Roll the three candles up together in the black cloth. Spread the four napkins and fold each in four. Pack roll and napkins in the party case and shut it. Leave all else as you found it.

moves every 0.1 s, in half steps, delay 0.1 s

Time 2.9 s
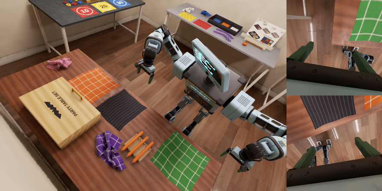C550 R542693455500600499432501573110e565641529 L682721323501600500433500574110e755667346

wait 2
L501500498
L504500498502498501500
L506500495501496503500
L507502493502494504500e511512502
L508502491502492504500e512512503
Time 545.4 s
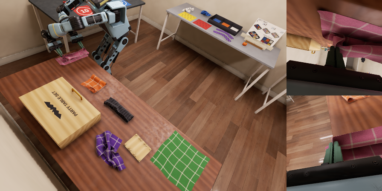C550 R403735571564551442433500426002e332707672 L369737533564550442567500574002e401671561

R507466493505500503500 L510466492504500505500
R508462491504500505500 L510462492504500505500
R507464493504500505500 L509464494505500503500
R507464493504500505500 L507464493505498503500
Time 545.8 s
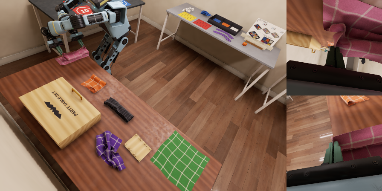C550 R405728569562554444433500426002e332701667 L371729531562554443568500574002e406663554

R508464491504500505500 L508464491504498505500e521462480
R512464489505502503500 L512464489504500505500e522460479
R513466487505500503500e502468472 L515466488504500505500
R515468486504500505500 L515468488505500503500
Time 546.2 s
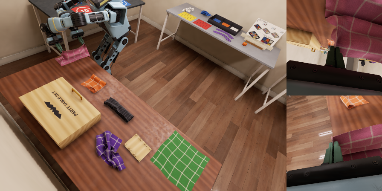C550 R407721568560558445432500426002e332697663 L373722530560558445567500574002e409657551

R515468486504500505500 L515466486505500503500
R516468487504500505500 L516468487505500503500
R515466486504500505500 L516468487504500505500
R516468484 L517470485504500505500
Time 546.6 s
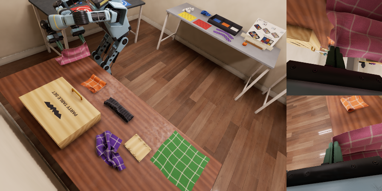C550 R410714565558561447432500426002e333691656 L376715527558562447567499574002e415650546

R518470484503500502500 L518472484504500505500
R520478482504500505500 L521476483505500503500
R523482480504500505500 L523482480503498502500
R520486482 L522486481502498504500
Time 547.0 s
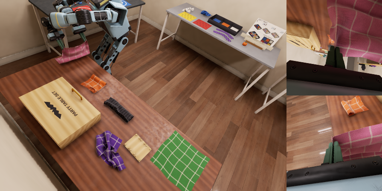C550 R415707561556565449432500426002e338684649 L381708523556566449568499574002e423645541

R515490486502500501500 L516490487
R507496493
hold
L500500500
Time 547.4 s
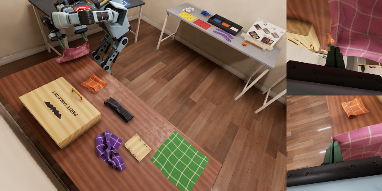C550 R418705558556566450433500426002e340683646 L384707521555567450567500574002e426644539

hold
hold
hold
R504504498502500501500 L502504497
R509508494 L507510493
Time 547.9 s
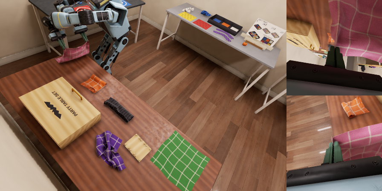C550 R418706558556566450432500426002e340683646 L384707521555567450567500574002e426644539

R515514488 L513516487
R517520485499500502500 L517518485
R518522484 L520520485502500501500e514502490
R517520485 L517522485
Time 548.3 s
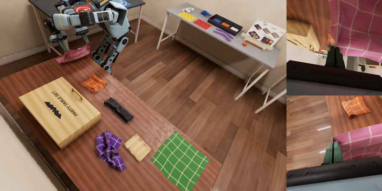C550 R421709556555567450433500426002e344685643 L387710518555567450567500574002e429645537

R516522487 L516522487
R515524488502500501500 L515524488
R512526489e514500490 L512526489
R511526491e513504492 L511528491
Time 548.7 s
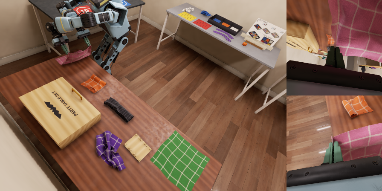C550 R425714553555567450433500426002e348686641 L390715515555567450567500574002e431648535

R511528491 L511528491
R511528491 L511526491
R508522491 L508522491
R506516495 L506516495
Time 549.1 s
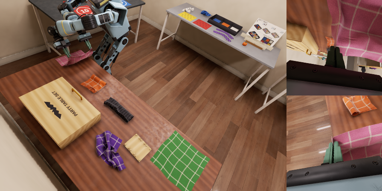C550 R427719551555567450433500426002e350688640 L392720513555567450567500574002e432650534

L502508497
R500502500
hold
hold
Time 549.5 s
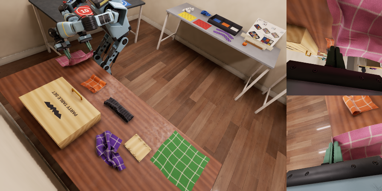C550 R427721550554567450432500426002e351689640 L393723512555567450567500574002e432651534

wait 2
R498502503498498499500 L497502505498500499500
R493504507497498498500 L492504509
R487506513495500497500 L487508513498500496500
R483508515496500495500 L484508513496500495500
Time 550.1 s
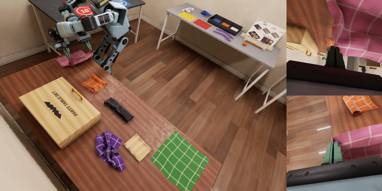C550 R426722551555566449433500426002e350690641 L392723514555566450567500574002e431652534

R484510516496498495500 L483510515495500494500
R483510515496498495500 L482508516496500495500
R483508515496500495500 L483508518496502495500
R482506516496500495500 L482506516495500497500
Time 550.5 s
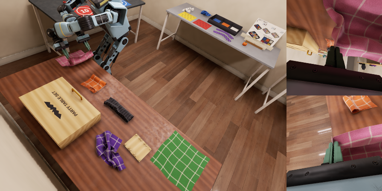C550 R422724555558562447433500426002e345695647 L388725517558562447568500574002e424655538

R482504516 L482506516495500497500e472504520
R482504516498500496500 L480504515498500496500
R482504516496500495500 L480502515498500496500
R480504518 L482504516498500496500
